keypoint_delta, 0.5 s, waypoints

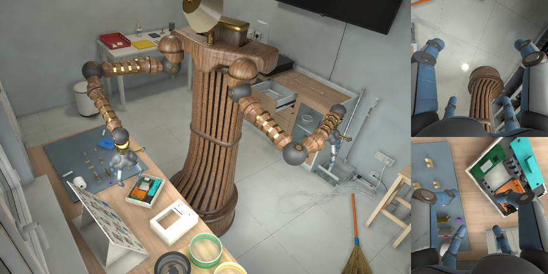R -366 1179 1123, 1 100 1, -18 1 -98, 118, tips 0 -74 179, 61 0 179, 0 64 179, -63 0 179. L 749 1069 1276, -1 100 0, 23 0 -97, 195, tips 0 110 179, 110 0 179, 0 -110 179, -110 0 179. Base. Camera 1279, 4 62 79, 100 -6 0

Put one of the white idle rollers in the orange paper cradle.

R417499516491501458507500543t500522500i477500500m500476500r524500500 L499499500499500500503500501 B500500500
